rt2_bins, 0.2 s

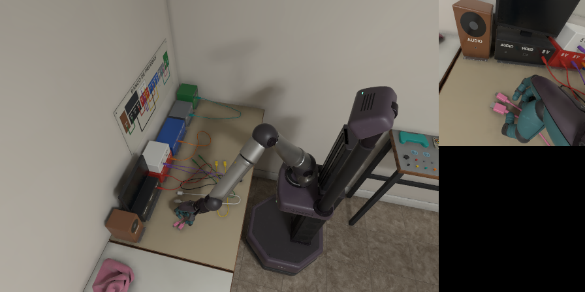R 571 346 26, 15 34 -93, 92 -40 0, 14, tips 17 27 106, 17 68 108, 6 44 74, -10 40 66, -22 39 59. Base. Camera 285 800 1220, 15 -61 -78, -97 -23 0

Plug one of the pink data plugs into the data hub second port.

0 132 139 121 128 127 126 219 128 128 128 128 128 128 128 128 128 128 128 128 128 128 128 128 128 128
